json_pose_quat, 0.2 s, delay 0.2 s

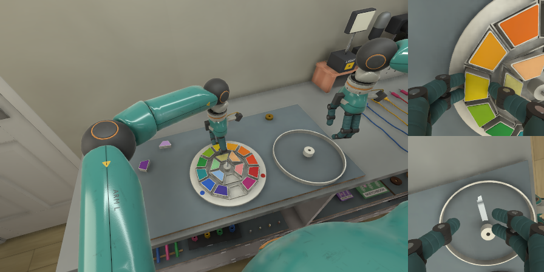R 385 -378 119, 0 0 -100, -94 34 0, 42, tips 0 -30 146, 12 29 147, -12 29 147. L 533 -42 46, 0 0 -100, -99 11 0, 28, tips 0 24 145, 12 -21 146, -12 -21 146. Base. Camera 117 127 591, 65 -19 -73, -37 -93 -9
{"right": {"position": [0.385, -0.378, 0.119], "rotation": [0.002, 0.574, -0.819, -0.002], "gripper": 0.042, "thumb": [0.000, -0.030, 0.146], "index": [0.012, 0.029, 0.147], "middle": [-0.012, 0.029, 0.147]}, "left": {"position": [0.533, -0.042, 0.046], "rotation": [0.001, -0.668, 0.744, 0.000], "gripper": 0.028, "thumb": [0.000, 0.024, 0.145], "index": [0.012, -0.021, 0.146], "middle": [-0.012, -0.021, 0.146]}, "base": [0.000, 0.000, 0.000]}

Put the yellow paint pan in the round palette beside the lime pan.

{"right": {"rotation": [0.002, 0.574, -0.819, -0.001], "index": [0.012, 0.028, 0.147]}, "left": {"gripper": 0.033, "thumb": [0.000, 0.026, 0.145], "index": [0.012, -0.023, 0.146], "middle": [-0.012, -0.023, 0.146]}}
